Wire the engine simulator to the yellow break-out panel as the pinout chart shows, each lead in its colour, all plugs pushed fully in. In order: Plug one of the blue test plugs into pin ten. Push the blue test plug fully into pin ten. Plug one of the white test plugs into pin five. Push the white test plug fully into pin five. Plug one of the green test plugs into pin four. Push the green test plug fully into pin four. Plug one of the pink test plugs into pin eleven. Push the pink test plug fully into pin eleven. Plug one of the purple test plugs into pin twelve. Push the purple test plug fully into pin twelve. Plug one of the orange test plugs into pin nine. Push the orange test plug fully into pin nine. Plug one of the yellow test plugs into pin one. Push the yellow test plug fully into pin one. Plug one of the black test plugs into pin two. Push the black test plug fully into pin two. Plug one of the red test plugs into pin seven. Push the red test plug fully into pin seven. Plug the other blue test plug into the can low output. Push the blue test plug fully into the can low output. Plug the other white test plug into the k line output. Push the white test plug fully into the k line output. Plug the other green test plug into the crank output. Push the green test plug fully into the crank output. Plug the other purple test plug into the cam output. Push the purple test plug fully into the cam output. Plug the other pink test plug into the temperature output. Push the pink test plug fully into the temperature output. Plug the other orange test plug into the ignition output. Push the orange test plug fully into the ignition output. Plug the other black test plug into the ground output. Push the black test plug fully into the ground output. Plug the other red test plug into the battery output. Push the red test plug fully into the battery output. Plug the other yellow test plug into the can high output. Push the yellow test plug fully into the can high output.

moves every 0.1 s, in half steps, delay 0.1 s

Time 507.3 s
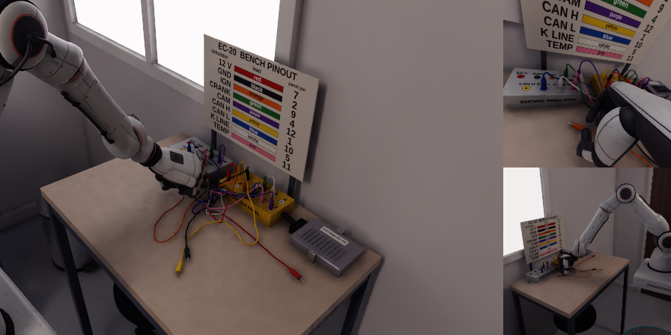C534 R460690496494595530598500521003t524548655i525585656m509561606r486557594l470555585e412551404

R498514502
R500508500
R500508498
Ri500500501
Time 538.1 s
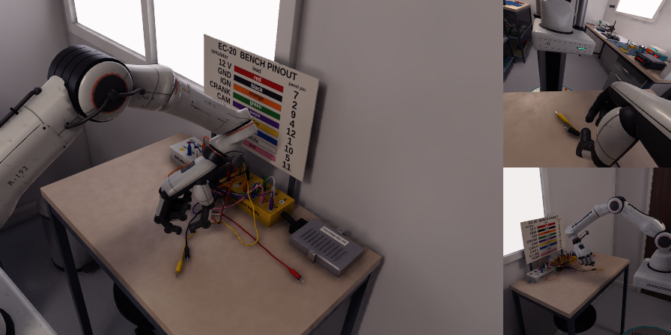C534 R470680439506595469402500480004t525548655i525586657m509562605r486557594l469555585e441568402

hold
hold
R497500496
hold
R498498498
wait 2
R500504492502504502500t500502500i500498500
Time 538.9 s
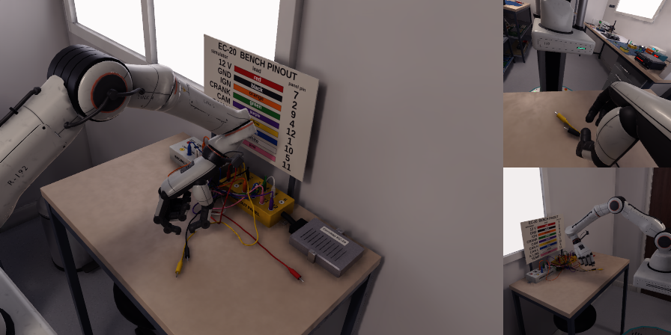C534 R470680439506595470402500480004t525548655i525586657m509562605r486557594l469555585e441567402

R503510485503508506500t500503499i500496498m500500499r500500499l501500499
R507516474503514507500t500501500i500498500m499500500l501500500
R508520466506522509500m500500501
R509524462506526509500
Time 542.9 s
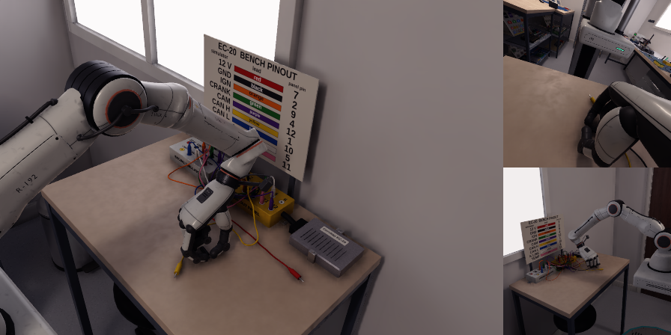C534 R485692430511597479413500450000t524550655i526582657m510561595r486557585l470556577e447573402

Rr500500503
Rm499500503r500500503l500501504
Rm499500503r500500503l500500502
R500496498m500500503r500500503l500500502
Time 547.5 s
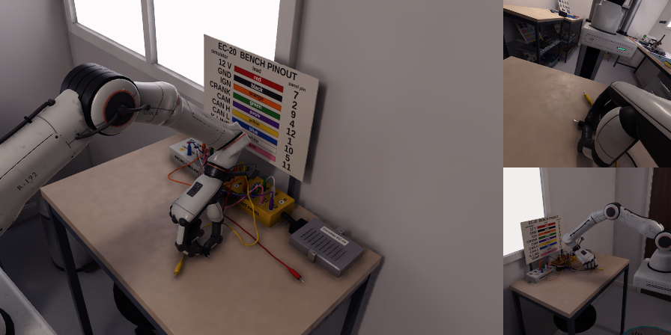C534 R481693436517595475418499442000t525554653i526578655m509564589r486559580l469559573e442577408

R500488498502502502500
R500474500509504504500t503522488i504479487m500500499l500500499
R500460502516510507500t502518490i503483490r500501498l500501499
R499448506527516511500t502515492i503486492
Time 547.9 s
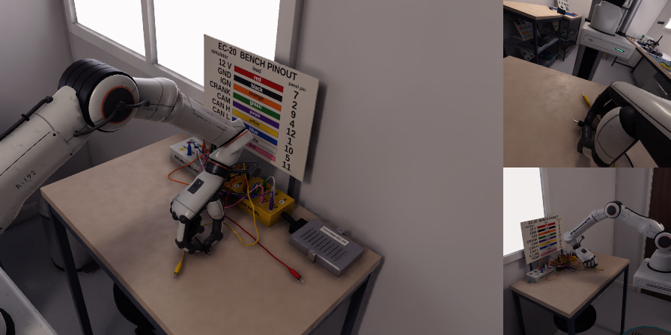C534 R481689437514597480416501445000t525554654i529578656m509564589r485561579l468560572e443572404

R498440509535522514500t502517490i500483490r500501499
R496438511540528517500t503520489i499482489
R496444513542530518500t504523487i499480487
R495456515545530520500t504524485i499479486l501499501
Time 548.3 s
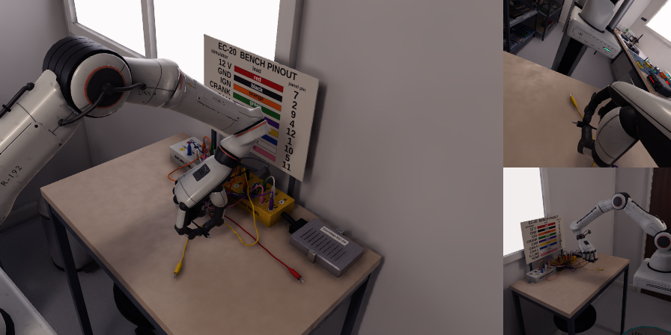C534 R480678441503600503408504460000t524554654i529578656m509564588r486562579l468560572e443562395

R493466518545532520500t505524486
R490476520545534520500
R488482521543534520500
R486486521542536518500
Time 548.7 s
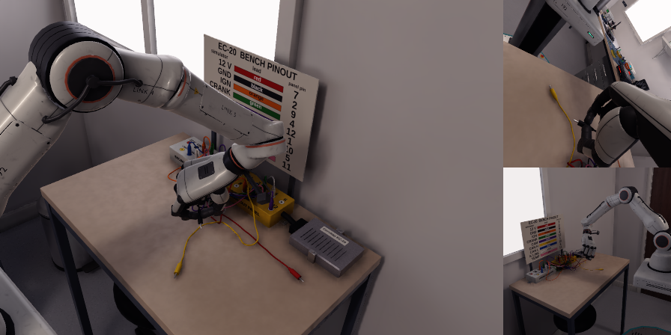C534 R477670448493592539401498487000t525554654i527578656m509564588r486562579l469559572e445552381

R485486525542538516500
R481486528541538514500
R477484531539540513500
R476482535538544507500
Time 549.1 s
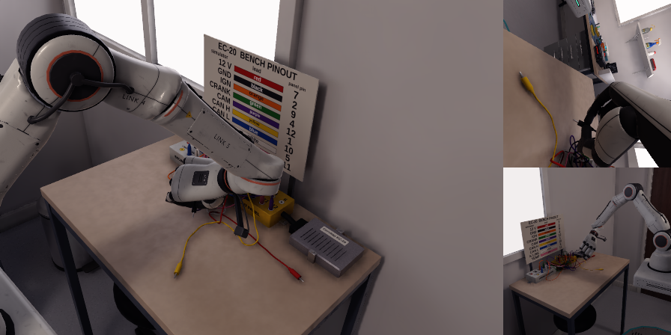C534 R474667455499576565402487514000t525554654i527578656m509564588r486562579l469559572e444548374

R473480540535546503500
R470478546532546498500
R467476553527546491500
R466476557522544486500
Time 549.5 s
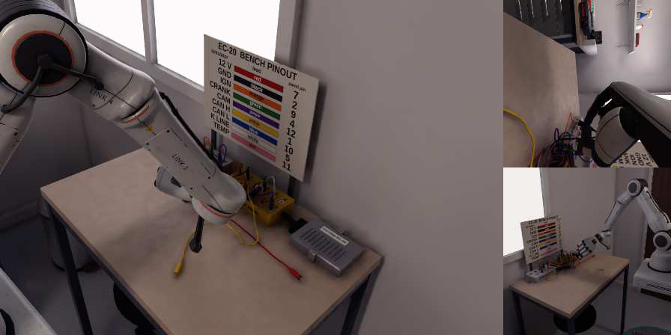C534 R470662465521562576410482540000t525554654i527578656m509564588r486562579l469559572e438543372

R465476562519540482500
R467478570512536477500
R466482578508532476500
R466484586504528477500
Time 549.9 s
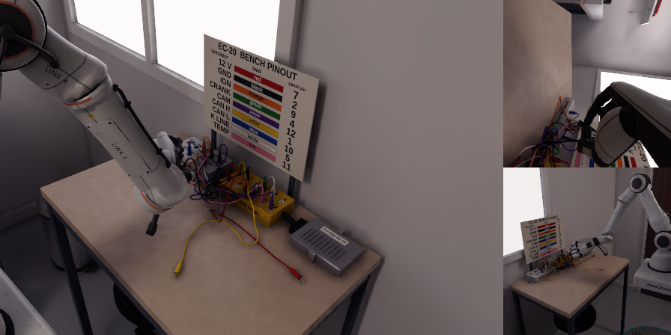C534 R465656482554547570425490565000t525554654i527578656m509564588r486562579l469559572e422536377

R468488588502522479500
R469488592501520482500
R471490593499520484500
R475490590498518488500
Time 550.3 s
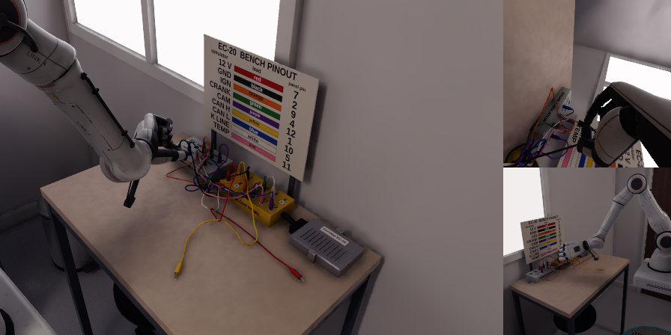C534 R460654498569540560435498576000t525554654i527578656m509564588r486562579l469559572e415537384

R478492588498514490500
R484496585501510494500
R491500579503508495500
R505502577506506497500
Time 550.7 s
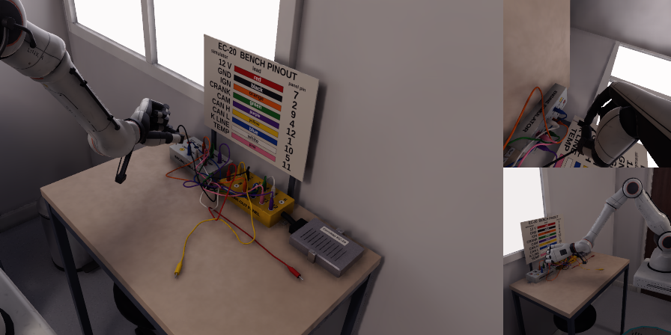C534 R457653519579536551445503583000t525554654i527578656m509564588r486562579l469559572e408544397

R516504574506506497500
R529510574508508498500
R536516570508510500500
R538522558504510501500
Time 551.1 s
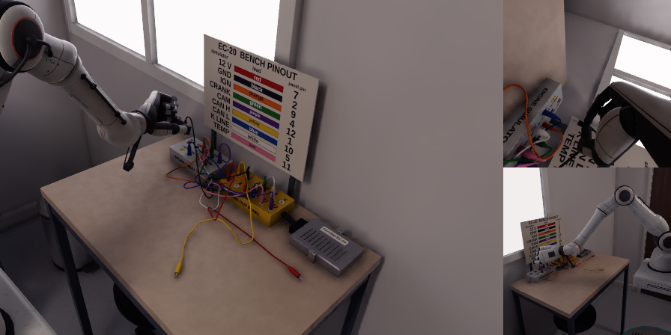C534 R462655533582533547450501587000t525554654i527578656m509564588r486562579l469559572e409552405

R533524545502510502500
R521522526502508502500
R508516511502504500500
R502508502t503525486i504476485
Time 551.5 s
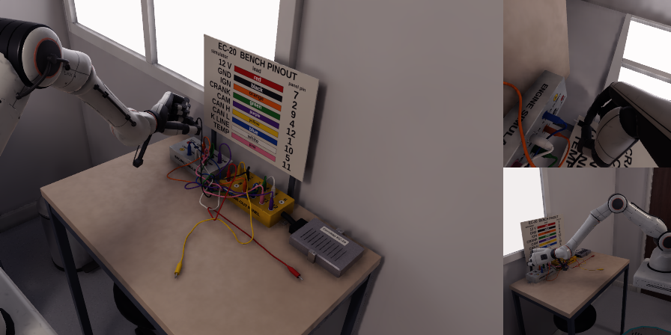C534 R468661541585534541457499590000t525554654i527578656m509564588r486562579l469559572e411562414

R500500500500500500500t502522488i503479487
Rt502518491i503482490m500501498r500501498l500501498
Rt501514493i502486492
Rt501512495i502488494m500500499
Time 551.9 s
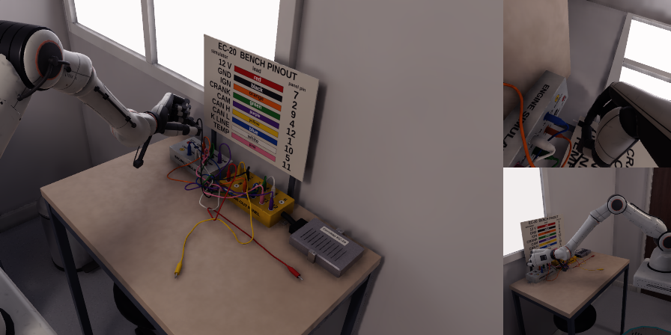C534 R468661542585534541457499590000t525553654i526578656m509565587r486562577l468560571e411563414

Rm500499501r499500501l501500501
R502498498
R504496497
hold
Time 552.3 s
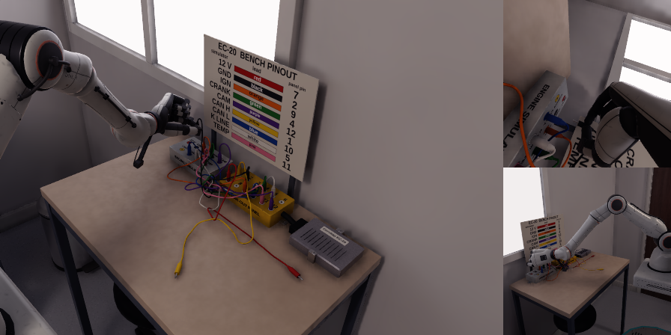C534 R468661542585534541457499590000t524553655i526578657m509564588r485562578l468560571e411563414

hold
hold
R497506496503498495500
R495514497505494493500
R493526495504492491500t502514493i503486492m500500501r500499500l501499501
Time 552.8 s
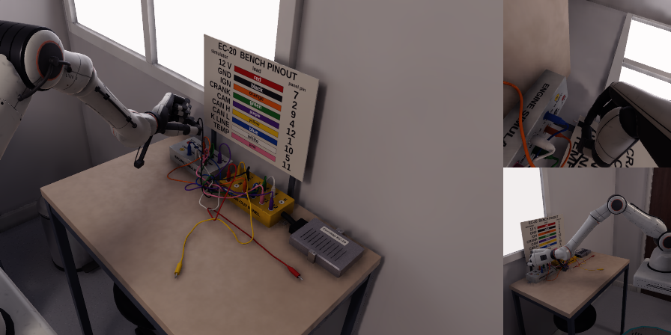C534 R468662542585532542456499590000t524553655i526578657m509564588r485562579l468560571e412564415

R495530495506492489500t502512494i503488493
R495534495504492491500t502514493i503486492
R497528496t501512494i501488493
R500516498t501514493i501486492
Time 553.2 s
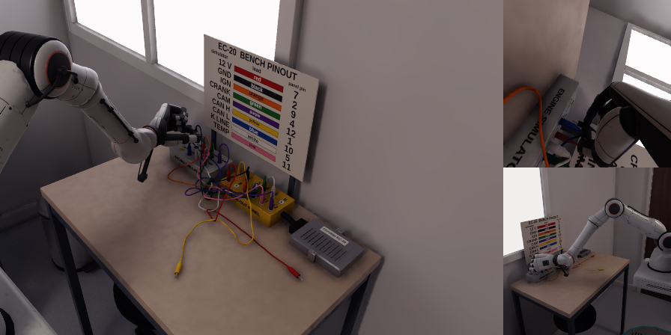C534 R467668542584525547451499587000t525553655i528578657m509564589r485561579l468559572e413568418

R500508498t502513494i502488493
R500506498
R499508496
R499508496t502514493i502486492
